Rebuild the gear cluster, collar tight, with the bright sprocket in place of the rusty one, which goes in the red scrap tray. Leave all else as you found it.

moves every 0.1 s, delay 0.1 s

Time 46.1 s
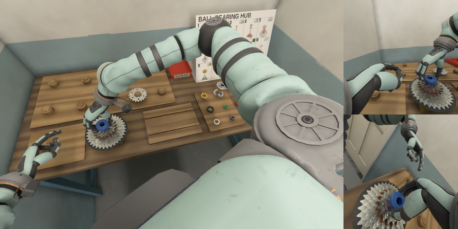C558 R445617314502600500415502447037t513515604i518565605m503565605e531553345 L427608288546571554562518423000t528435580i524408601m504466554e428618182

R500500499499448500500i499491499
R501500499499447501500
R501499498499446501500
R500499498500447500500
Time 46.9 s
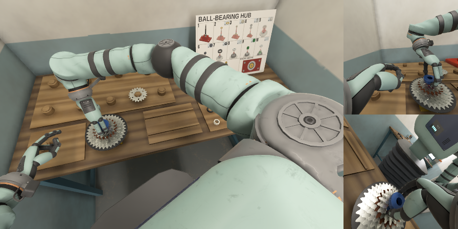C558 R445617313500600498554499416037t513514604i518564605m503564605e502560331 L427608288546571554562518423000t528435580i524408601m504466554e429618182

R501500498501447500500
R501500498502461499500
R501499498502482499500
R501500499501495500500
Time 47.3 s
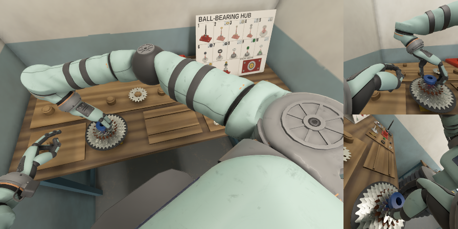C558 R445617313501600499594499465037t515514605i518564605m504564605e492558322 L427608288546571554562518423000t528435580i524408601m504466554e429618182

hold
Rt497514498m500498500
R501500499501504500500t499507499i500496500m500499500
R501500499501509500500t500499500i500501500m500500499
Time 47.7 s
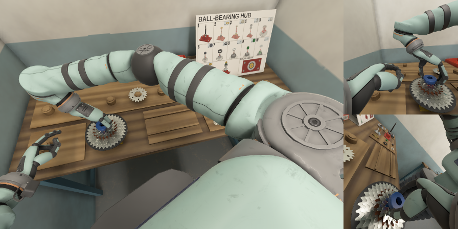C558 R445617313500600499594499466038t514514605i518564605m504564605e491558322 L427608288546571554561518423000t528435580i524408601m504466554e428618182

R502500499501523499500m500501500
R502500498501540499500t501498500i500501500m500502500e514499514
R501500500501549500500t501499500i500502500m500503500
R502500501501552500500t501498500i500504500m500504500
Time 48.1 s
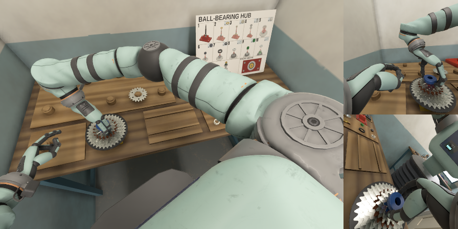C558 R445617313501600500570499429042t514511605i518566605m503566605e495558325 L427608288546571554562518423000t528435580i524408601m504466554e429618182

R502500501500553500500t500494500i500507500m500506500
R501500500500553500500t499495500
R501500500501554500500e545501523
R501500500501553500500t499499500
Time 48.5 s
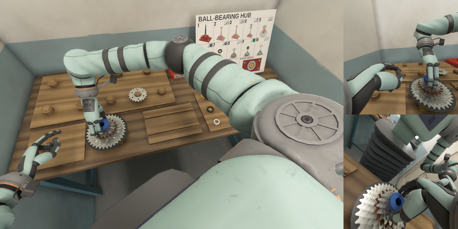C558 R445617313502600500488501401054t514506605i518572606m503572605e515560338 L427608288546571554561518423000t528435580i524408601m504466554e428618182

R502500500500553501500
R502501500500553501500
R501500500501551501500e525477510
R501499499501547501500
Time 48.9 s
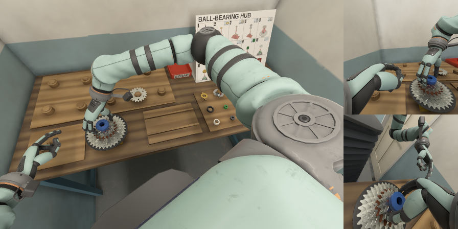C558 R445618314502600501427502432054t513506605i518573606m503572605e528558343 L427608288546571554561518423000t528435580i524408601m504466554e428618182

R501500497500544501500e508488503
R501500497499545500500e509511501
R501499499500548501500
R500499500501550501500
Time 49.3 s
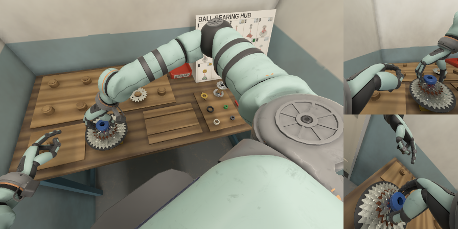C558 R446617313502600499400502495054t513506605i518573606m503572605e532553345 L427608288546571554561518423000t528435580i524408601m504466554e428618182

R499499500501552501500
R499500500501553500500
R500500500501550500500
R500499500502530500500
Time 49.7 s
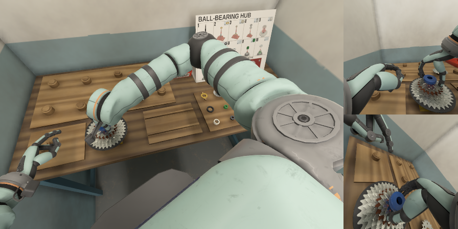C558 R445617313501600498426502567054t513506605i518573606m503572605e525560342 L427608288546571554561518423000t528435580i524408601m504466554e428618182

R500499499502510500500
hold
hold
R502501500500494499500t500502500i499498500m500497501
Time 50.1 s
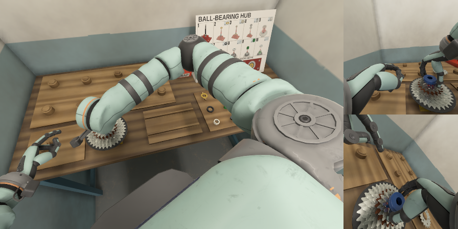C558 R445617313500600500439500579054t513506605i518573606m503572605e518561340 L427608288546571554561518423000t528435580i524408601m504466554e428618182

R501501500500486499500t500508500i499492500m500492501
R501500500500470500500t500512500i500489500m500488500e523496508
R501500500500455500500t500511500i500489500m500489500
R502500500500449500500t499500500i500500499m500499500
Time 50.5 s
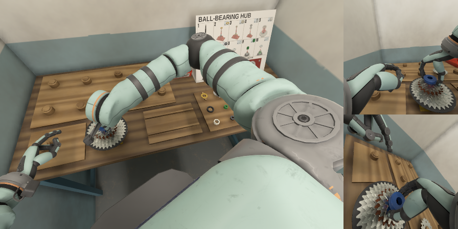C558 R445617314502600500416501554040t513513605i518566606m503566606e524561342 L427608288546571554561518423000t528435580i524408601m504466554e428618182

R502500498499448500500t499503499i500498499m501497498
R502500498498449500500t500508499i500493499m501496498
R501500499499452500500t501511498i500491499m501493498
R501499500499454500500i500491499
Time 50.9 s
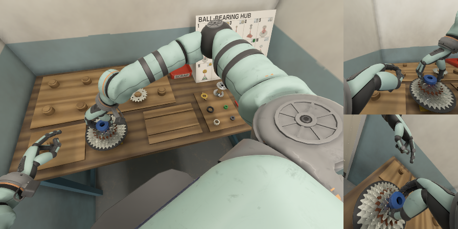C558 R446618314502600501402502480039t513515605i518566605m503567606e533554345 L427609288546571554562518423000t528435580i524408601m504466554e428618182

R501499500499454500500t500512498i500489499m501491498
R501499499499451501500
R501499499498448500500t499511498
R502499498499447500500
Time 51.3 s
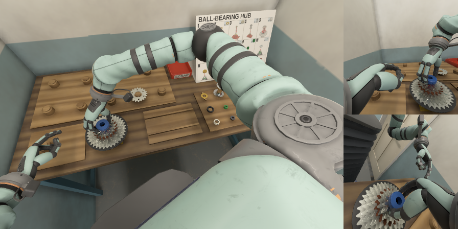C558 R445617314501600501439501420038t514515604i518566606m503566606e528556344 L427609288546571554562518423000t528435580i524408601m504466554e429618182

R502499498499447500500
R501499499500447500500
R501499499500447500500t502513498i499491498m500495499
R502499499500448500500
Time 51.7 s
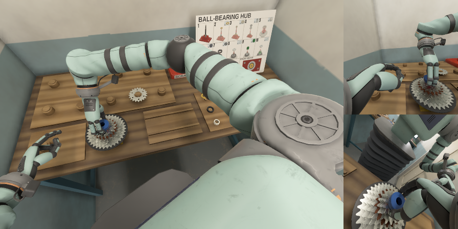C558 R445617314500600499516499401038t512514604i518565606m504564605e512560337 L427609288546571554562518423000t528435580i524408601m504466554e429618182

R502499499501448500500
R502499499501447500500e467490476
R502499499501447500500
R501499500501460499500
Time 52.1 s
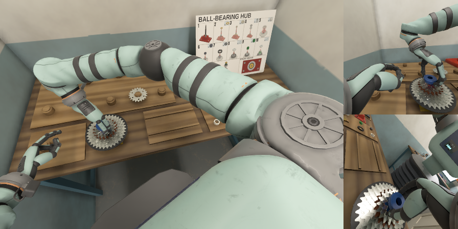C558 R446617313500600499582499443038t513513605i517564605m503563605e496558326 L427609288546571554562518423000t528435580i524408601m504466554e429618182

R501499500502481499500
hold
hold
R502499500500506500500t499511498i500494499m500498499
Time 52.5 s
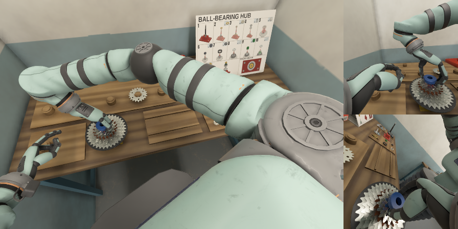C558 R445617314501600500594499466038t514513605i517564605m503563605e491557322 L427608288546571554562518423000t528435580i524408601m504466554e429618182

R502499500500514500500t500504500i500498500m500499500
R502500499501530500500t501500500i500501500m500501500
R502499499501545500500t502499500i500502500m500501500
R501500500500552500500t501499500i500502500m500502500
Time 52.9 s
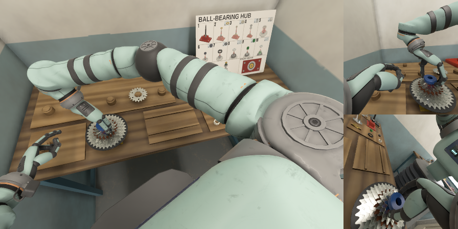C558 R446617313501600501578500437040t512512605i517565605m503564605e494557324 L427608288546571554562518423000t528435580i524408601m504466554e429618182

R501500500500553501500t501498500i500503500m500503500
R502500500500553501500t500495500i500506500m500507500
R502500500500553501500t500494500i500506500m500507500e544502525
R501500500500553500500t499496500
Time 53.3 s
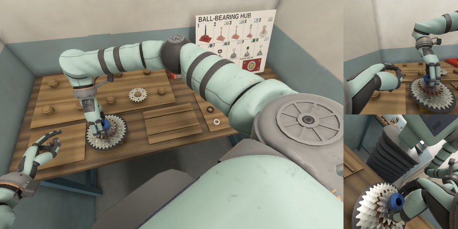C558 R445617314501600501509501400048t513509605i517570605m503569605e508560335 L427608288546571554561518423000t528435580i524408601m504466554e428618182

R501500500499553501500
R501500499500553501500
R501500499500553501500e530480512
R501500499500549501500
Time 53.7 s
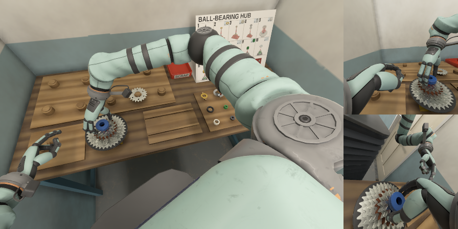C558 R445617314502600501435502424054t513506605i517572605m503572605e526558343 L427608288546571554561518423000t528435580i524408601m504466554e428618182

R501500499500545501500
R502500498500544501500e509498502
R501500497500546501500
R500499499500549501500
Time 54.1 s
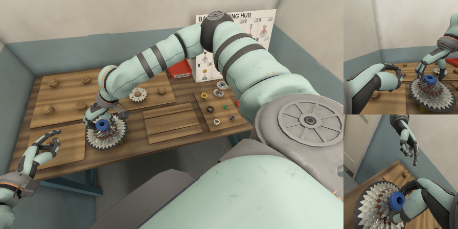C558 R446617313502600500401502484054t513506605i517572605m503572605e532549345 L427608288546571554561518423000t528435580i524408601m504466554e428618182

R499499500501551501500
R499499500501553501500
R499499500501553501500
R500500500502543500500
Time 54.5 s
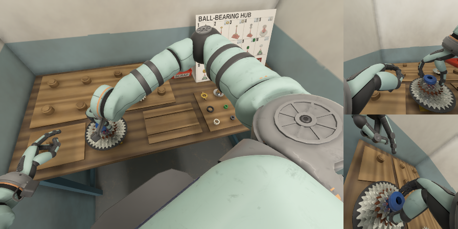C558 R446617313501600499419501558054t513506605i517572605m503572605e526557343 L427608288546571554561518423000t528435580i524408601m504466554e428618182

R501500499502522500500
R501500499
hold
R501500500500500499500
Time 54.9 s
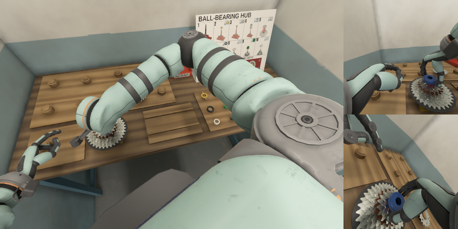C558 R445616313500600500439500579054t513506605i517572605m503572605e518559340 L427608288546571554561518423000t528435580i524408601m504466554e428618182

hold
hold
R501500499500494500500t500505500i500495500m500495500
R501500499500486500500t500511500i500489500m500489500
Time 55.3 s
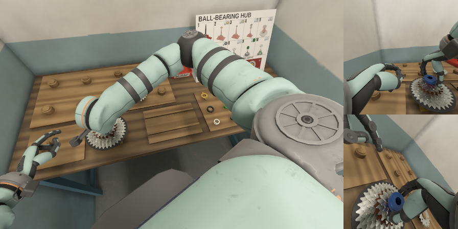C558 R445616313501600500438500579054t513506605i517572605m503572605e518558340 L427608288546571554561518423000t528435580i524408601m504466554e428618182

R501501500500471500500t500512500i500488500m500488500
R501501500499456500500t500511500i500490500m500492500
R502500499499449500500t500501500i500499500m501500500
R502500499499448500500t500506499i500496499m501499499
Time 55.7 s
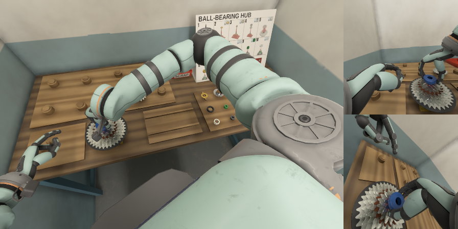C558 R445617314502600500408501538038t513514605i517565606m503564606e527558343 L427608288546571554561518423000t528435580i524408601m504466554e428618182

R502501499499450500500t500510498i500492498m501497498e511477505
R502500499499453500500t500511498i500490498m500495498
R501500500499455500500t501512497i500487498m500492498e495497499
R500500500499455500500t501511498e494519497
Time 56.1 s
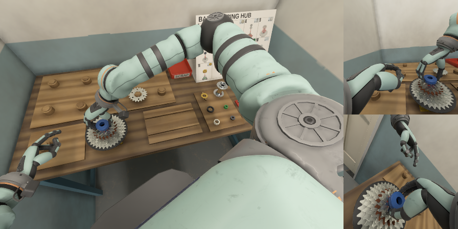C558 R446617314502600501406502466038t513516605i518566605m503565605e532550345 L427608288546571554562518423000t528435580i524408601m504466554e428618182

R501499499499453501500
R501499499499450501500t500512498
R501499499499448500500m501494499
R502499499500448500500
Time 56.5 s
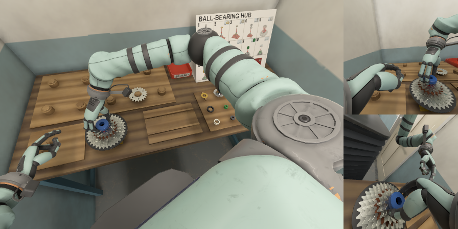C558 R445617314501600500453501412037t513515604i518565605m503564605e526558343 L427608288546571554562518423000t528435580i524408601m504466554e428618182

R502499499500448500500
R502500499500448500500
R502500499500448500500
R502499499501448500500
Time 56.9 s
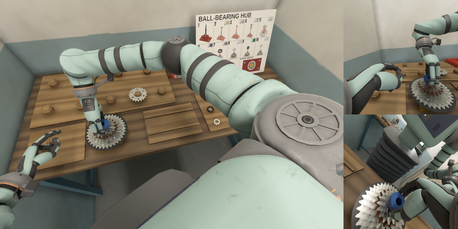C558 R446617313500600499530499405037t512514604i518564605m503564605e508560335 L427608288546571554562518423000t528435580i524408601m504466554e429618182

R502499500501458499500t502514498i500491499
R502499500501479499500
R501499500501494500500
hold
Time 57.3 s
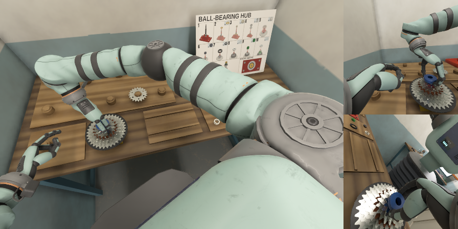C558 R445616314501600500571499430038t512513605i518564606m504563605e496558327 L427608288546571554562518423000t528435580i524408601m504466554e428618182

hold
R502499500501504500500
R502498500500509500500e505495505
R501495500500512500500
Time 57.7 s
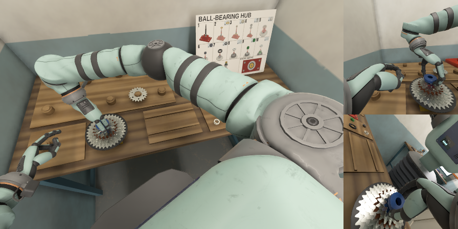C558 R446616314501600500568500427037t513513605i518564606m504563605e497558327 L427608288546571554562518423000t528435580i524408601m504466554e428618182

R501493499500512500500
R501496499500507500500
hold
Rt502515497i499491498m500496499
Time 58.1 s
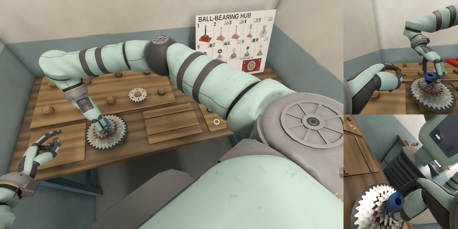C558 R445614314501600500558500419037t513513605i518564606m504563605e499557329 L427608288546571554562518423000t528435580i524408601m504466554e428618182

R501499499
R502499499500502500500
R506497501500508500500
R511496503500516500500
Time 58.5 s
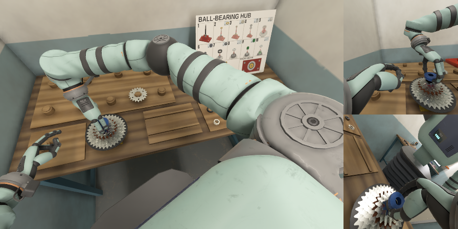C558 R446614314501600500556499417037t514514604i517564605m503563605e499557330 L427608288546571554562518423000t528435580i524408601m504466554e428618182

R517496504500525500500
R522497506500532500500
R525499507500535501500
R525501507500536501500
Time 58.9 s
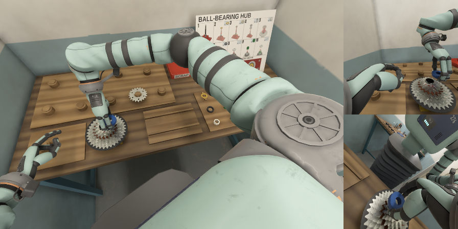C558 R453613316501600500518500402037t514514604i517564605m503563605e514557338 L427608288546571554561518423000t528435580i524408601m504466554e428618182

R525502507500536500500
R525502508500536500500
R524504507499536500500e552495506
R524507507499536500500
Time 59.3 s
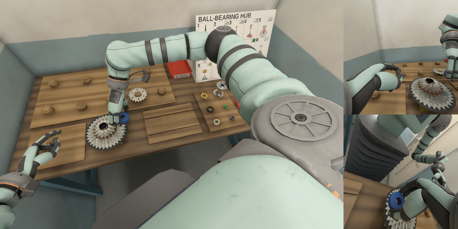C558 R465614320501600500457501410037t514514604i517564605m503563605e543557346 L427608288546571554561518423000t528435580i524408601m504466554e428618182

R526514507500536500500
R528521508500536500500
R528527509500536500500t500514498
R526531508500534500500
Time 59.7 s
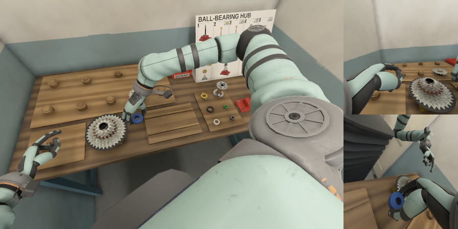C558 R476621324501600500419501441037t514514604i517564605m503563605e559556345 L427608288546571554561518423000t528435580i524408601m504466554e428618182

R520530505500526501500
R514528503500518501500
R508523502501510500500
R503517501
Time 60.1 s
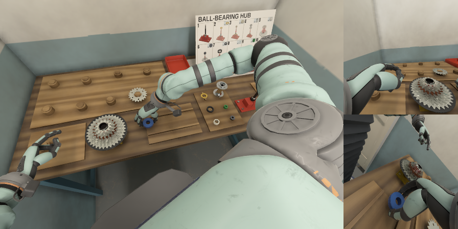C558 R483634326500600499404500473037t513514604i517564605m503563605e570559341 L427608288546571554561518423000t528435580i524408601m504466554e428618182

R500509499
hold
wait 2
Rt500507499i500495499m500498499
Rt499500500i500499500m500499500
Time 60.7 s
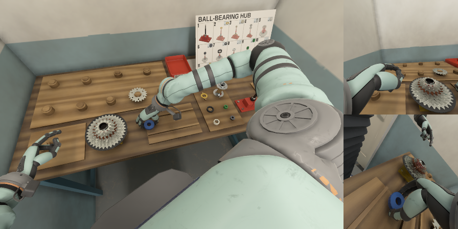C558 R484637326501600500404501474037t513514604i517564605m503563605e571562340 L427608288546571554561518423000t528435580i524408601m504466554e428618182

Rt500499500i500501500m500501500
Rt500499500i500502500m500502500
Rt500499500i500503500m500503500
Rt500498500i500503500m500503500
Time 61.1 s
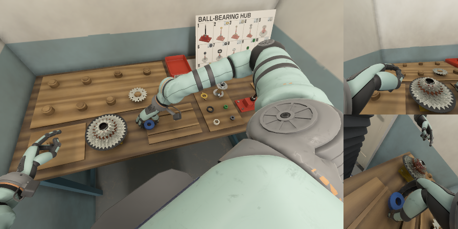C558 R484637326501600500404501474041t513512605i518566605m503564605e571562340 L427608288546571554561518423000t528435580i524408601m504466554e428618182

Rt500493500i500507500m500508500
hold
hold
Rt500498500
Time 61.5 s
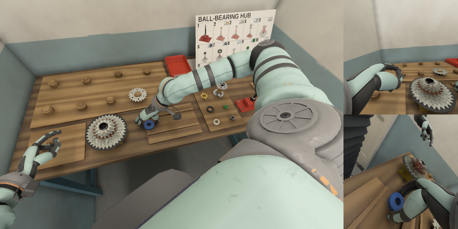C558 R484637326501600500404501474052t513507605i518572605m503571605e571562340 L427608288546571554561518423000t528435580i524408601m504466554e428618182

hold
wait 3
R500495500
R500487500
R500483499
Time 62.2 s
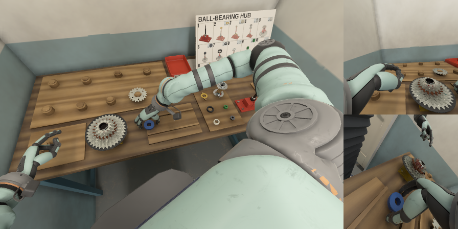C558 R484636326501600500404501474056t513505605i518573605m503573605e571562340 L427608288546571554561518423000t528435580i524408601m504466554e428618182

R500484499
R500489499
hold
hold
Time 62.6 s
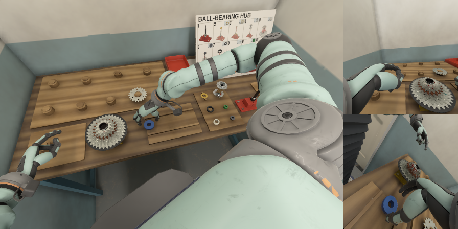C558 R483630326501600500404501474056t513505605i518573605m503573605e572558341 L427608288546571554561518423000t528435580i524408601m504466554e428618182

hold
Ri500501500
Rt500497500i499505500m500491498
Rt500491500i497510500m501472483
Rt500487499i496512499m501466468
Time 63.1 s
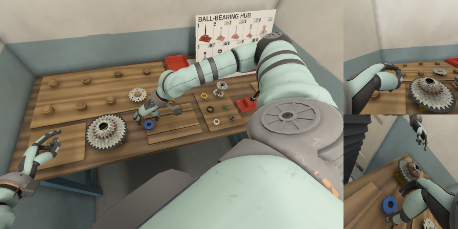C558 R483629326501600500404501474056t513504605i517576605m503569604e572558341 L427608288546571554561518423000t528435580i524408601m504466554e428618182

Rt500488498i496511498m502474464
hold
Rt500496499
Rm500499494
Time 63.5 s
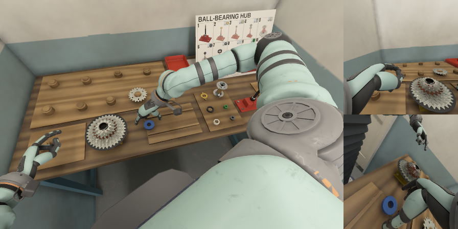C558 R483629326501600500404501474059t513491603i513588604m505537567e572558341 L427608288546571554561518423000t528435580i524408601m504466554e428618182

Rm500500496
Rt500506501i500494501m500500497
R498497499500505500500t500511499i500487496
R494494498500511500500t500515494i500484490
